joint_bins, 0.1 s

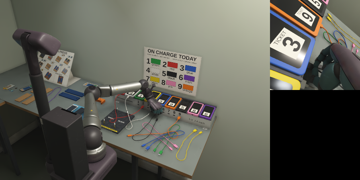R joints -37 80 -85 75 50 71 64, 623 -105 842, 1 6 -100, -9 -99 -6, 0, tips 17 39 107, 19 52 108, 7 45 63, -10 43 56, -22 42 51. Torso joints 595. Base. Camera -618 -636 1802, 76 43 -49, 49 -87 0

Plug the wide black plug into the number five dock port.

130 129 128 125 128 129 129 0 128 128 128 128 128 128 128 128 128 128 128 128 128 128 128 128 128 128 128
